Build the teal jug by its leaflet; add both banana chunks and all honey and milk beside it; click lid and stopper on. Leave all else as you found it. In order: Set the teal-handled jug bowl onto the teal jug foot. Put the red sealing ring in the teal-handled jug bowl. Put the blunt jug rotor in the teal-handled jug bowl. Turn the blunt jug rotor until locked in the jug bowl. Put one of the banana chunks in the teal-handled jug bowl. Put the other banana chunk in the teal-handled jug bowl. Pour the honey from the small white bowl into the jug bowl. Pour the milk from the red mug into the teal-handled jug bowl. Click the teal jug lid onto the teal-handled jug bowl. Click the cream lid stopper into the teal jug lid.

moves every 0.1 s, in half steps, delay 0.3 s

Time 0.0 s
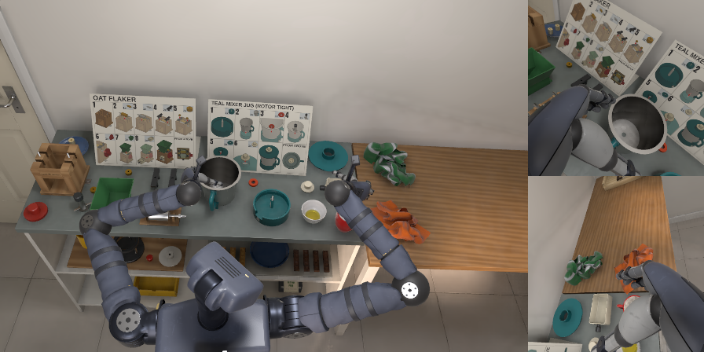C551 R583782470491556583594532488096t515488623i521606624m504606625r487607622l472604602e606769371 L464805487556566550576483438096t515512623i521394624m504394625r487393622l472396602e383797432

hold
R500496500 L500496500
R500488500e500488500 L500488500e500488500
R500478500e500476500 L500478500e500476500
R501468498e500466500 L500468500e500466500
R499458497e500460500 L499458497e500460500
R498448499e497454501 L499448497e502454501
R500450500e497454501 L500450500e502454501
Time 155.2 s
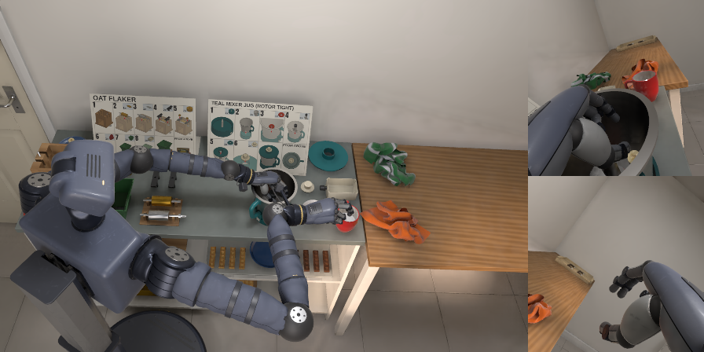C551 R570786437569571511571430510044t515517624i524576625m507576625r490541566l478539559e529771348 L529837490547585475414538466019t514477624i515429626m506456566r490458558l478459553e408788490

Lr500501503l500500502
Lm500500501r500500502
Ll501500501
Ll501500501
hold
L500492500l500501501
L500482500
L498464499
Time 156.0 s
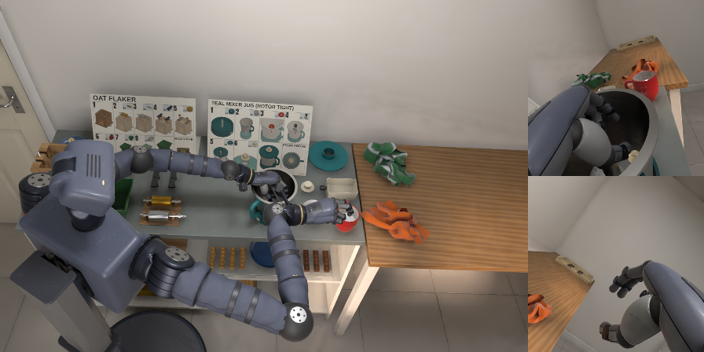C551 R570786437569571511571430510044t515517624i524576625m507576625r490541566l478539559e529771348 L529837490547585475414538466020t515478624i515428626m506457574r490460566l478460558e408787490

L496444498t500504500i500497500l501500501
L487430494
L475426488
L455430482
L434440480
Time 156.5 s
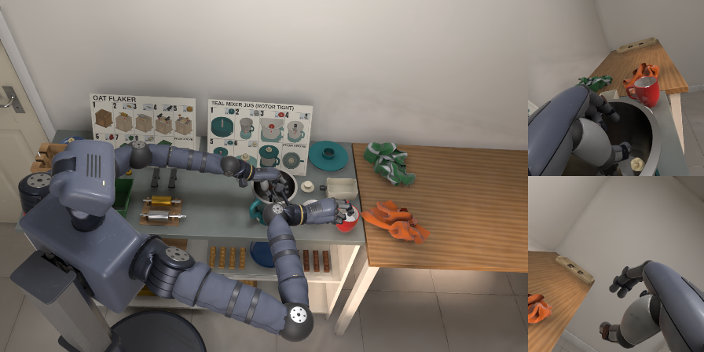C551 R570786437569571511571430510044t515517624i524576625m507576625r490541566l478539559e529771348 L529829490547585475414538466021t515479624i515427626m506457574r490460566l478461559e407783493

L418454486
L405464493
L401472502
L400476508
L399480515
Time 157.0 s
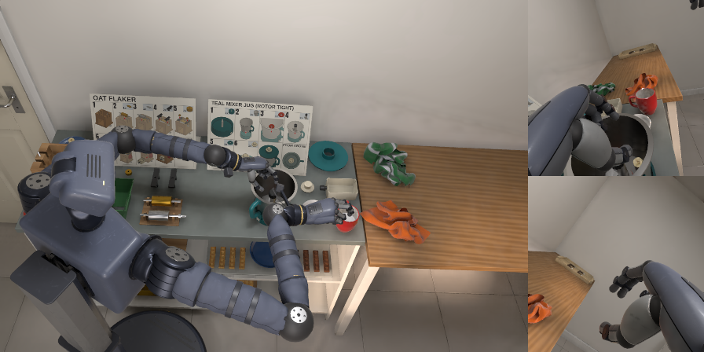C551 R570786437569571511571430510044t515517624i524576625m507576625r490541566l478539559e529771348 L515811486547585476414538465026t515482624i515425626m506457574r490460566l479461560e392778505

L398484521
L399486523
L400488526
L399490528499500502500
L400492531
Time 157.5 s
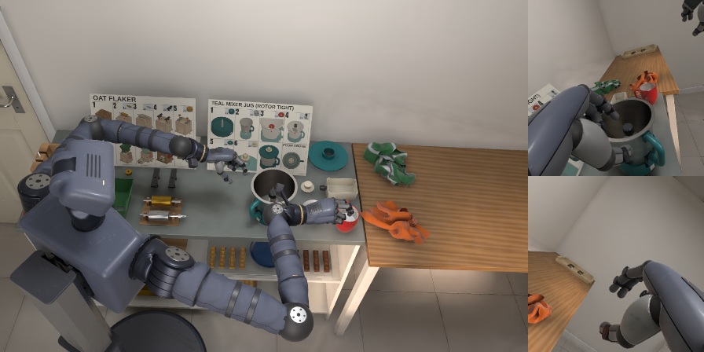C551 R570786437569571511571430510044t515517624i524576625m507576625r490541566l478539559e529771348 L487804489548585476414538465026t515482624i515425626m506457574r490460566l479461560e365776514

L402494532500496504500
L401496533500492509500
L401498533499488511500
L403498534500484513500
L404500535502482514500
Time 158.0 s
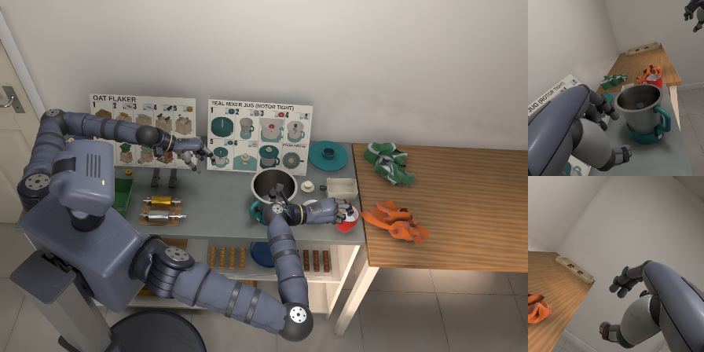C551 R570786437569571511571430510044t515517624i524576625m507576625r490541566l478539559e529771348 L459801497547585477415537463026t515482624i515425626m506457574r490460566l479461560e336770513

L405502538502482514500
L404504540499482515500
L406504540499482515500
L406506540502480514500
L408508541502480514500
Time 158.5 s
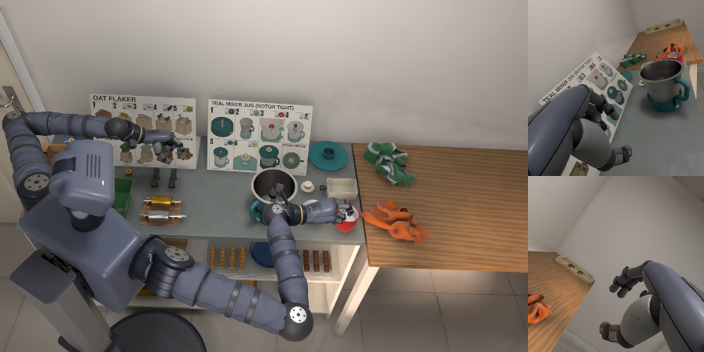C551 R570786437569571511571430510044t515517624i524576625m507576625r490541566l478539559e529771348 L432801507540590485418528451026t515482624i515425626m506457574r490460566l479461560e312765503

L408510541502480514500
L410512542502480514500
L410514542502482514500
L410516547502482514500
L412518548502480514500
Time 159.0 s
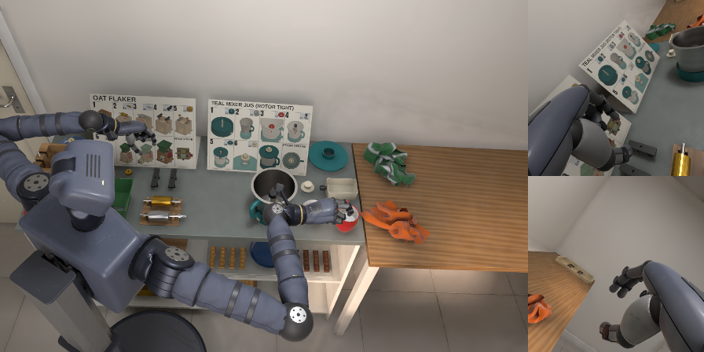C551 R570786437569571511571430510044t515517624i524576625m507576625r490541566l478539559e529771348 L405803519530595493426519436026t515482624i515425626m506457574r490460566l479461560e294762489

L412520546502480514500
L412522546502480514500
L414524547502480514500e482502473
L415526549502480514500e486504479
L415528549502480514500e490502484
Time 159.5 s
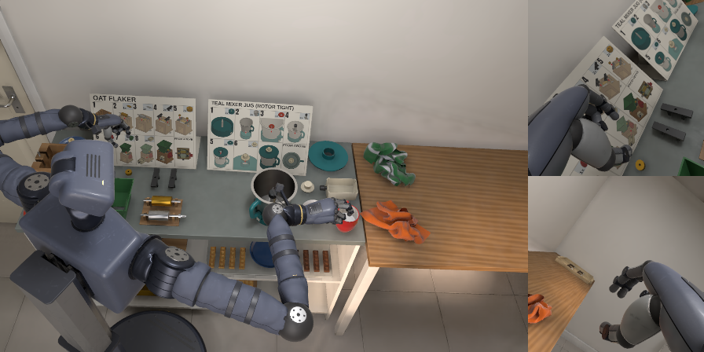C551 R570786437569571511571430510044t515517624i524576625m507576625r490541566l478539559e529771348 L380808532518598499437511423026t515482624i515425626m506457574r490460566l479461560e284761476

L417530550502480514500e492498489
L420534549502480514500e496500496
L421536550502480514500e499500502
L421540550502480514500e501500507
L423544551502480514500e505502513
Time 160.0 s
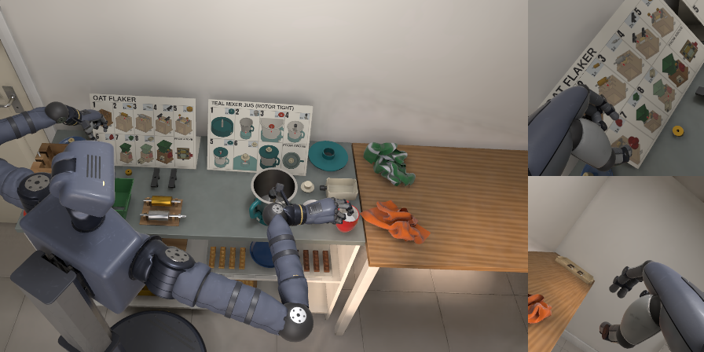C551 R570786437569571511571430510044t515517624i524576625m507576625r490541566l478539559e529771348 L358814544506600502451505413026t515482624i515425626m506457574r490460566l479461560e281761470

L425544552503480513500e508504515
L427546553505480513500
L429552552504480515500
L433554554502480514500
L438556554502482514500
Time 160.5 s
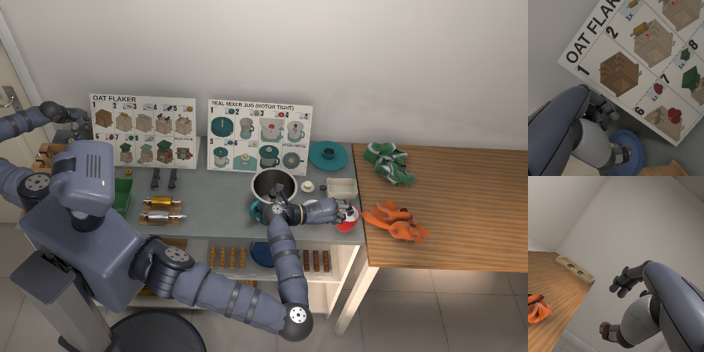C551 R570786437569571511571430510044t515517624i524576625m507576625r490541566l478539559e529771348 L333827560492600503470500405026t515482624i515425626m506457574r490460566l479461560e282761473

L443556548503482513500
L453548541504484511500
L467534530503488508500
L479522519502494505500
L491510509
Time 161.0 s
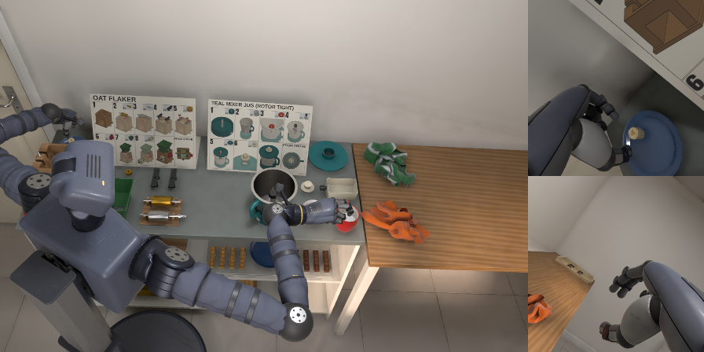C551 R570786437569571511571430510044t515517624i524576625m507576625r490541566l478539559e529771348 L315840573479598502486499401026t515482624i515425626m506457574r490460566l479461560e288764482

hold
hold
L501510498500498500500
L501524498
L503540499e513504515
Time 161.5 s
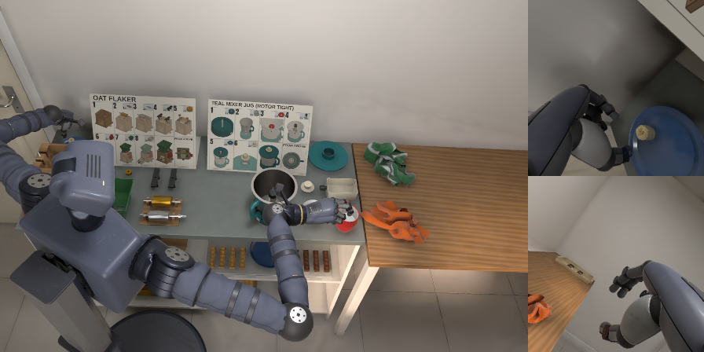C551 R570786437569571511571430510044t515517624i524576625m507576625r490541566l478539559e529771348 L308847579474597501493500400026t515482624i515425626m506457574r490460566l479461560e292767486

L504552500502500501500
L502548501
L501542498
L501526498
L501514498
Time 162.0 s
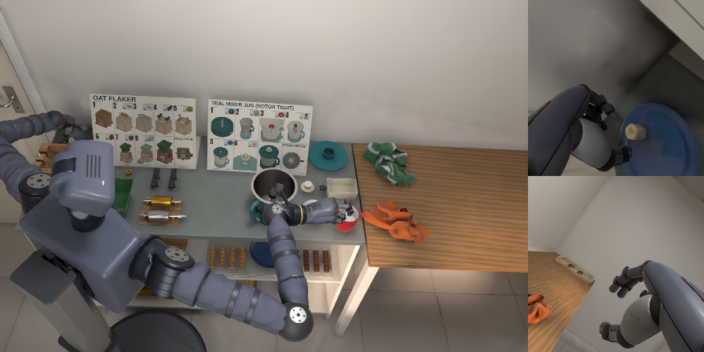C551 R570786437569571511571430510044t515517624i524576625m507576625r490541566l478539559e529771348 L309856579474597502494500400026t515482624i515425626m506457574r490460566l479461560e294768489

hold
hold
L500500500t501495500i500506500
Lt501494500
Lt500494500i500507500
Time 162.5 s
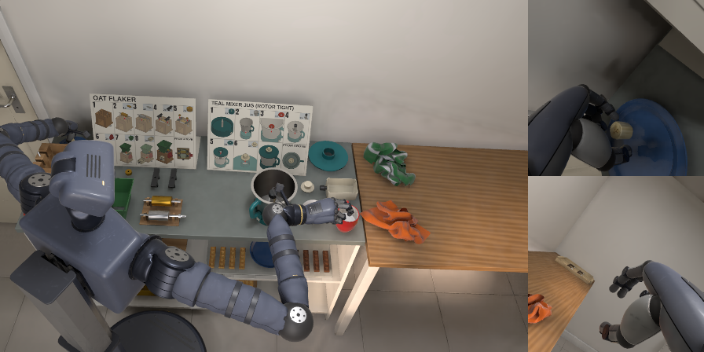C551 R570786437569571511571430510044t515517624i524576625m507576625r490541566l478539559e529771348 L309862579474596502494500400026t515482624i515425626m506457574r490460566l479461560e297770491

Lt500496500i500507500
Lt500496500i500507500
Lt500496500i500507499
Lt500499500i500503499
Lt500495499i501507498m500500499r500500499l500500499
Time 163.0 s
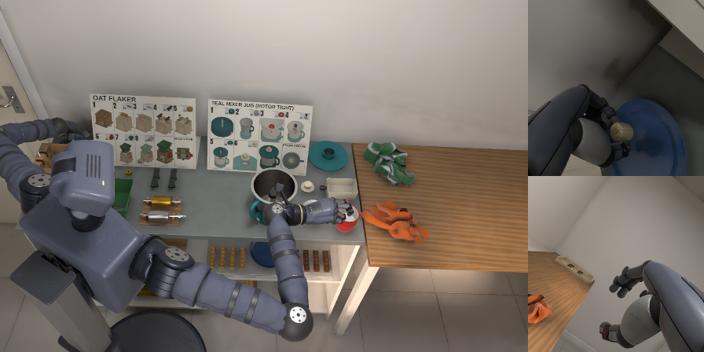C551 R570786437569571511571430510044t515517624i524576625m507576625r490541566l478539559e529771348 L309862579474597502494500400015t515475624i515433626m506457574r490460566l479461560e297770491

Lt500492498i501508498m500500497r500500497l500500497
hold
Lt500492498i501508498m500500497r500500497l501500497
Lm500500497r500500497
Lm500500497l501499498
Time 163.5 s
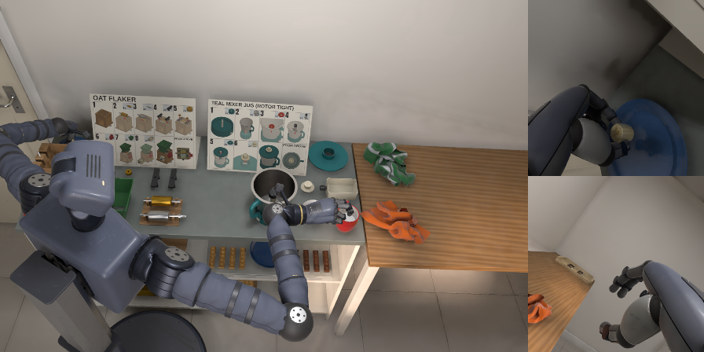C551 R570786437569571511571430510044t515517624i524576625m507576625r490541566l478539559e529771348 L309862579474597502494500400012t515473624i515437626m507457572r490460564l479461558e297770491

Lm500500497r500500497l500500498
hold
L500498500m500500497r500499498l500499498
L500494500
L500486500
L504472497m500499499r500499499
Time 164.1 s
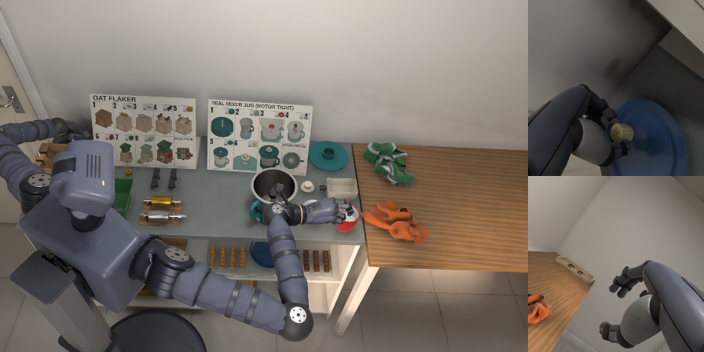C551 R570786437569571511571430510044t515517624i524576625m507576625r490541566l478539559e529771348 L309862579474597502494500400011t515473624i515437626m507456567r490460559l479460554e297770491

L506458492499502497500
L517444484500508496500
L529434472499512493500r499499499
L544430461498514490500
L553430452497518487500
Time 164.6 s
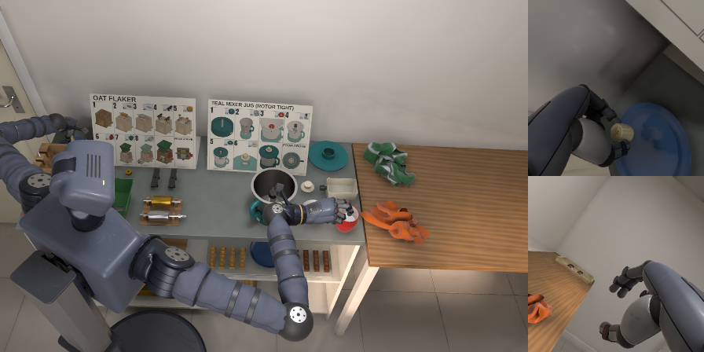C551 R570786437569571511571430510044t515517624i524576625m507576625r490541566l478539559e529771348 L310855578475597502493500400012t515473624i515437626m507455565r490459558l479459553e294768489

L559432449498520486500
L562436446498520486500
L566440448496520485500
L569442447495522487500
L571444446495522487500
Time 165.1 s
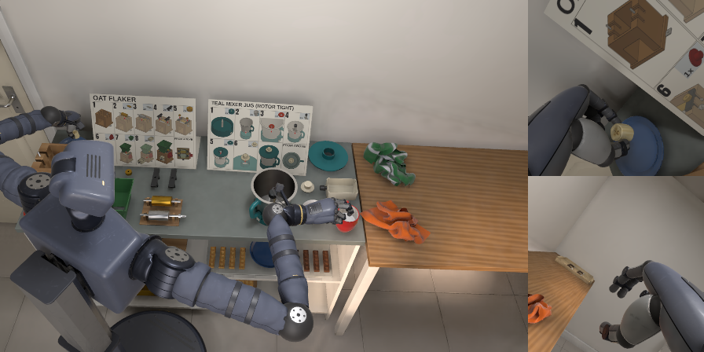C551 R570786437569571511571430510044t515517624i524576625m507576625r490541566l478539559e529771348 L322838567485599505479501402012t515473624i515437626m507455565r490458557l479459553e285763477

L571448446496520485500
L575452448498520486500
L578456447498520486500
L581460449496520485500e499506502
L583464450496522485500e503506508
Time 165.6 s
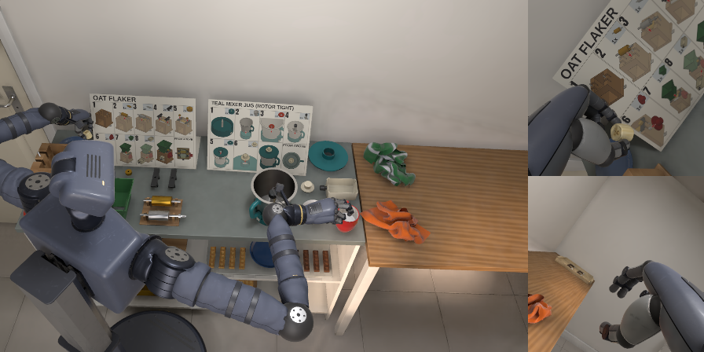C551 R570786437569571511571430510044t515517624i524576625m507576625r490541566l478539559e529771348 L342822552498600504460503408012t515473624i515437626m507455565r490458557l478459553e280760469

L585468451496522485500e505502516
L585474451498520486500e510502521
L587478452498520486500
L588480452498520486500
L590484453498520486500
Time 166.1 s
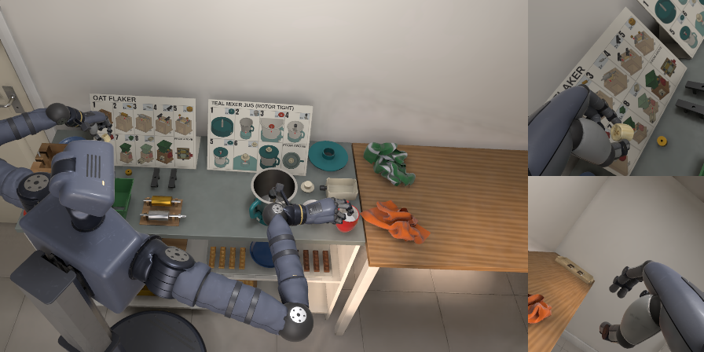C551 R570786437569571511571430510044t515517624i524576625m507576625r490541566l478539559e529771348 L368810537514599501442509419012t515473624i515437626m507455565r490458557l478459553e281761470

L591488456496520485500
L593492457496520485500
L595496458498520486500
L596498460498520486500e549502558
L595500462498522486500e556502559
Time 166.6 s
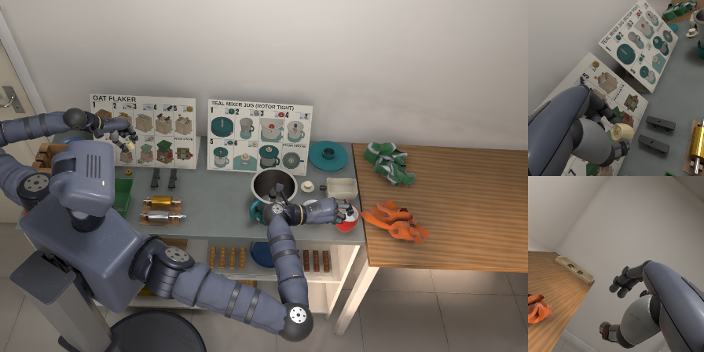C551 R570786437569571511571430510044t515517624i524576625m507576625r490541566l478539559e529771348 L393805523527596495429516432012t515473624i515437626m507455565r490458557l478459553e287762480

L596502465498520486500e563506558
L596504465498520486500
L597506468498520486500
L597508470498520486500
L597510470498520486500
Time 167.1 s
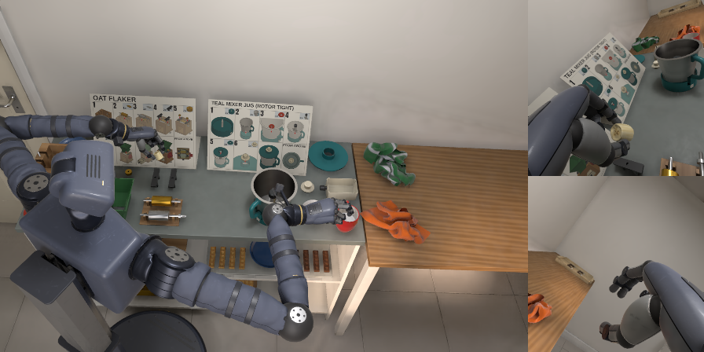C551 R570786437569571511571430510044t515517624i524576625m507576625r490541566l478539559e529771348 L421805512537592487419525446012t515473624i515437626m507455565r490458557l478459553e301763496

L597512470500518487500
L598512473499514488500
L599512476500510491500e591524528
L600512478501506494500
L600512478
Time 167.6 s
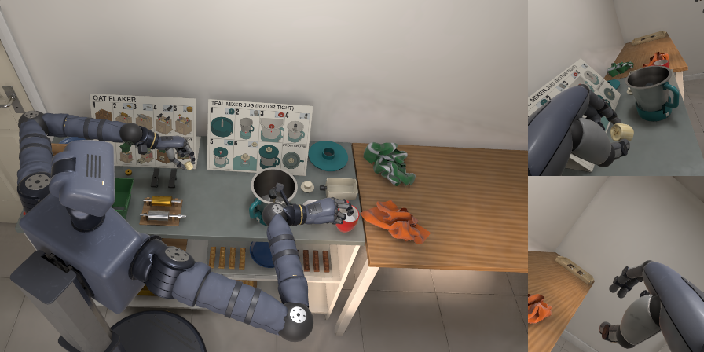C551 R570786437569571511571430510044t515517624i524576625m507576625r490541566l478539559e529771348 L449808503545587477414534462012t515473624i515437626m507455565r490458557l478459553e323769509

L602512479
L603512482
L602512484
L602510484
L603508486
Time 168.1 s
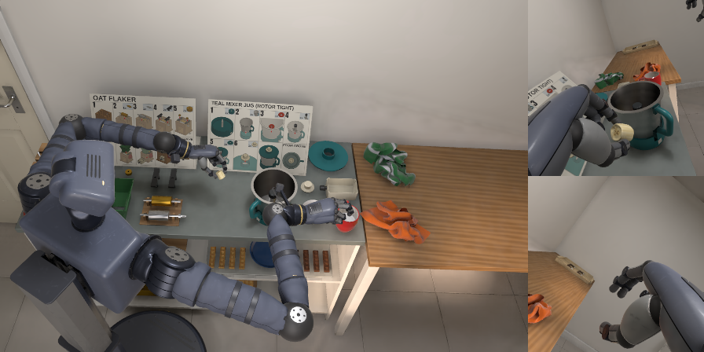C551 R570786437569571511571430510044t515517624i524576625m507576625r490541566l478539559e529771348 L474811497547585475414537466012t515473624i515437626m507455565r490458557l478459553e351777514

L602508488
L604506489
L603506491
L593504493
L580502495
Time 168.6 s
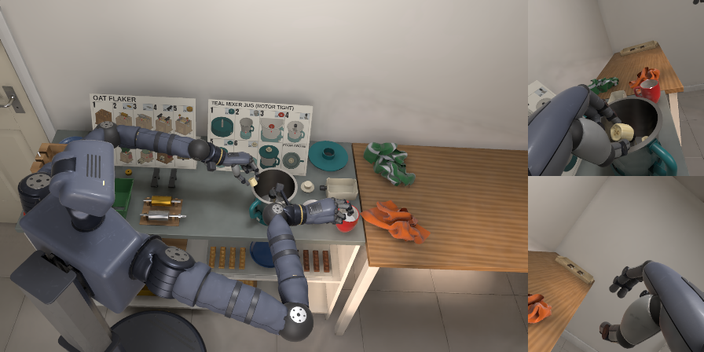C551 R570786437569571511571430510044t515517624i524576625m507576625r490541566l478539559e529771348 L503814492546585475414537466012t515473624i515437626m507455565r490458557l478459553e380780509

L559500498
L537500503
L515500505
hold
hold
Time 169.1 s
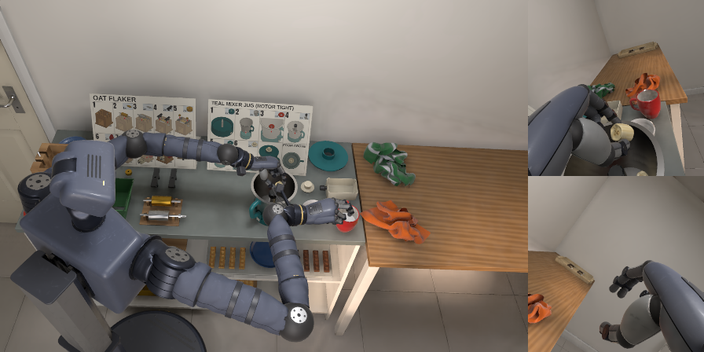C551 R571786437569571511571430510044t515517624i524576625m507576625r490541566l478539559e529771348 L528815489546585475414537466012t515473624i515437626m507455565r490458557l478459553e404777498

L499500502
hold
L500508500
L500520500
L499538502
L499552502
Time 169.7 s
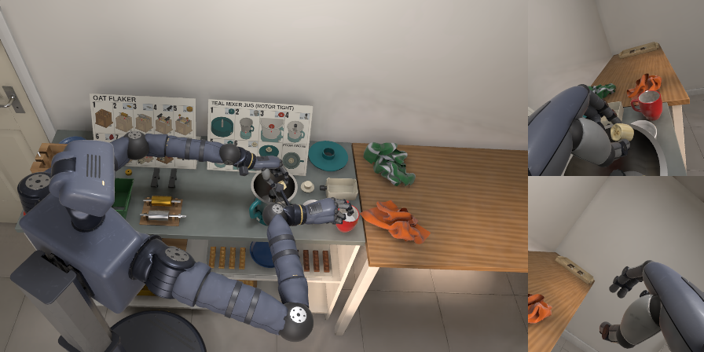C551 R570786437569571511571430510044t515517624i524576625m507576625r490541566l478539559e529771348 L529815490547585476414537465012t515473624i515437626m507455565r490458557l478459553e406776496

L500560500
L500560500
L500552500
L500540500
L500526500
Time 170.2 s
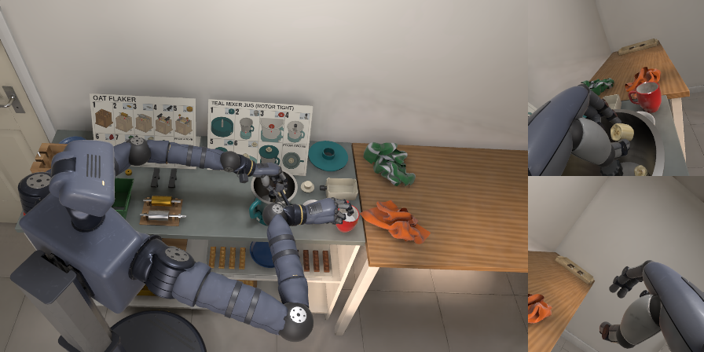C551 R570786437569571511571430510044t515517624i524576625m507576625r490541566l478539559e529771348 L529826490547585476414537465012t515473624i515437626m507455565r490458557l478459553e407782493

L499516502t501494499i501506499
L499508502t500498500i500502500
Lt500501500i500499500
Lt500502500i500498500
Lt500503500i500497500
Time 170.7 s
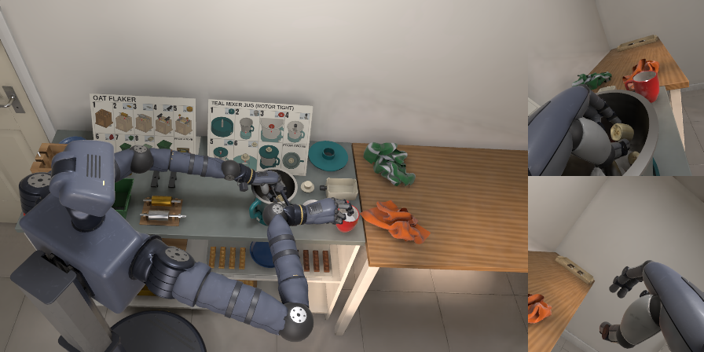C551 R570786437569571511571430510044t515517624i524576625m507576625r490541566l478539559e529771348 L529836490547585476414537465012t515473624i515437626m507455565r490458557l478459553e408787490

Lt500504500i500496500
Li500494499m500502503r500500503l500502502
Lt500501500m500502504r500501504l500501504
Lm499500506
Lm499499506r500500502l500500502
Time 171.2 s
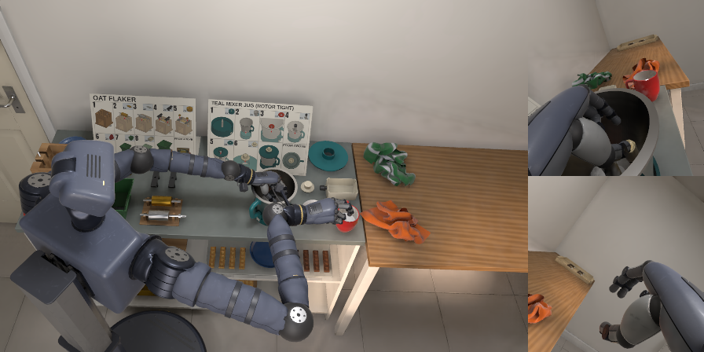C551 R570786437569571511571430510044t515517624i524576625m507576625r490541566l478539559e529771348 L529837490547585476414537465017t515477624i515433626m507455565r490458557l478459553e408788490

Lm500499505r500500502l500500502
Lm500500502r500500502
Lm500500502r500500502l501500502
Lm500500501r500500502
Lr500500502
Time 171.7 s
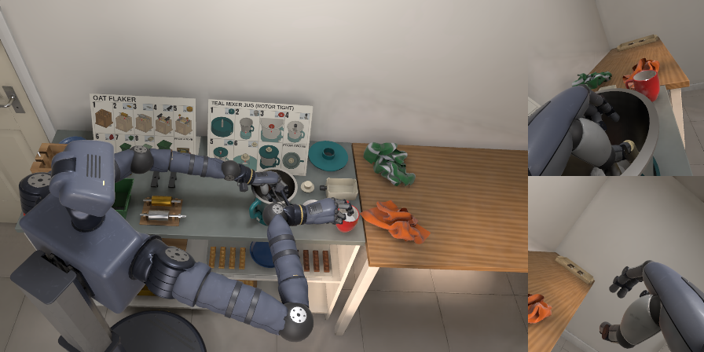C551 R570786437569571511571430510044t515517624i524576625m507576625r490541566l478539559e529771348 L529837490547585476414537465021t515478624i515428625m506456573r490459562l478460557e408787490

R499500502t500504500i500496500m500496500 L500498500498502499500l500501501
R503506508500496500500t500505500i500495500m500495500 L500492500r500501501
R509512518500492500500m500495500 L498484499500500500500
R517524533499486502500t500504500i500496500m500495500 L498466499l501500500
R522534549499478502500t500503500i500496500m500496500 L497450501
R528544561499472502500t500504500i500496500 L488436501
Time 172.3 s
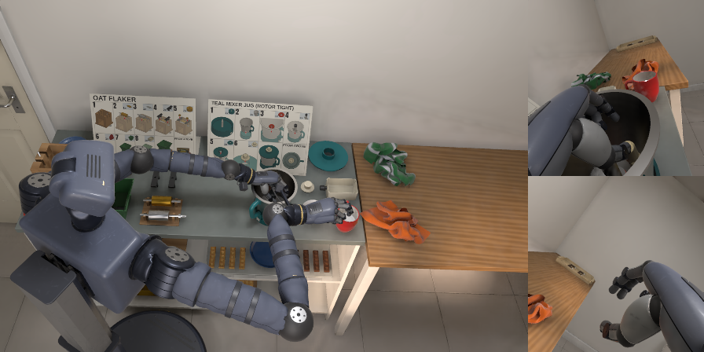C551 R571787438569571512571430511038t515520624i524573625m507573625r490541566l478539559e529771348 L529836490547585475414537466020t515478624i515428625m506457574r490459565l478461559e408787490

R529554568499470502500t500502500i499499500 L474432503
R523560570499468502500t501513497i499494499m499494498r500500498l501500499 L453438505
R515562568499466502500t500504500i500498500m500498500r500499500l501500500 L432448506
R507564566499466502500t501513497i499493499m500494498r500500498l500500499 L415460509
R498568562499468502500t499494501i500503500m500503501r500500501l500500501 L405466511
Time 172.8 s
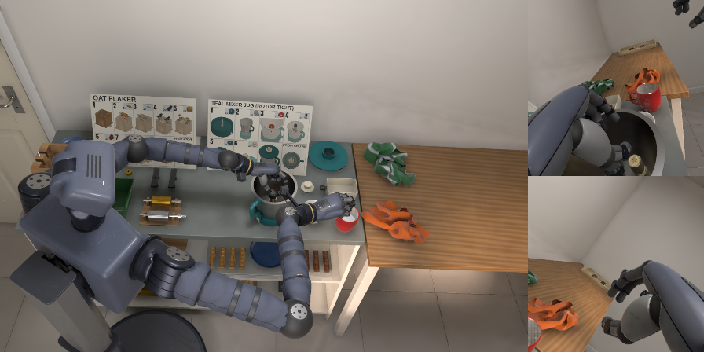C551 R577797452564573525568432527028t515525624i524568625m507568625r490541566l478539559e529776352 L527822490547585475414538465020t515478624i515428625m506457574r490460566l479461560e404779497

R488572556499468502500i500504501e498526526 L403470510
R477576551499470502500e497526523 L403470510
R466576541499474502500t500497501 L403470510
R454576533499480502500 L404472508
R445570524502488501500 L413474508
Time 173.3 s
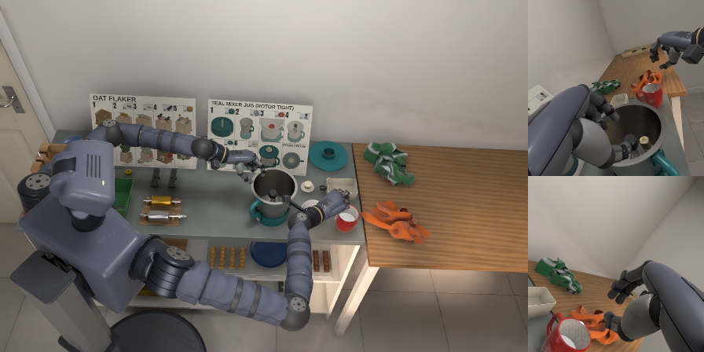C551 R578816471552575542558434547021t515529623i523566625m506566625r490540566l479539559e529784359 L504810493548585476414538465020t515478624i515428625m506457574r490460566l479461560e381776510

R437566518500494500500 L425478507
R439558510500498500500 L446484505
R446548505 L468490502
R462534501 L487496500
R475520501 L496500500
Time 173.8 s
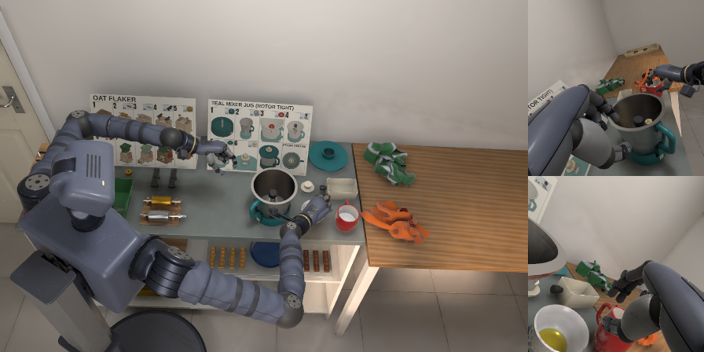C551 R565836480544576549550435556026t515526624i523568626m506567625r490540566l479539560e526795365 L479802496548585476414538465020t515478624i515428625m506457574r490460566l479461560e357772515

R488510501
hold
hold
hold
hold
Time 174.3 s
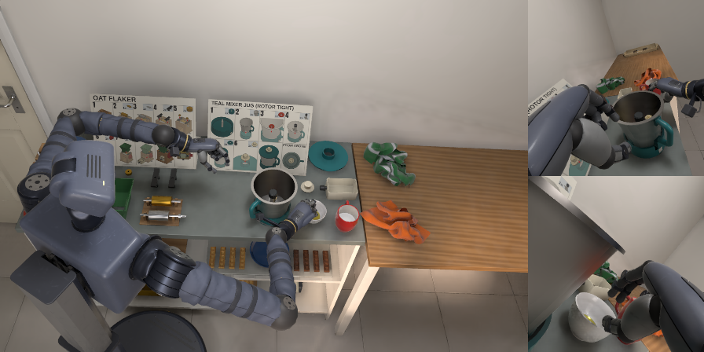C551 R555845480544575549550434556026t515526624i523568626m506567625r490540566l479539560e523801366 L475801496547585475414537465020t515478624i515428625m506457574r490460566l479461560e352771515

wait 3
R502510501
R503522499e497504505
R501536498
R500546500
R498548499
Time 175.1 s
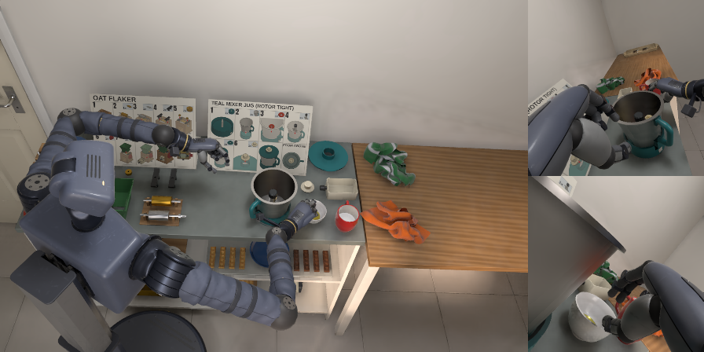C551 R556846480544575549550434556026t515526624i523568626m506567625r490540566l479539560e523801366 L475801496547585475414537465020t515478624i515428625m506457574r490460566l479461560e352771515

R500538500
R498524499
R501512498
R500504500
hold
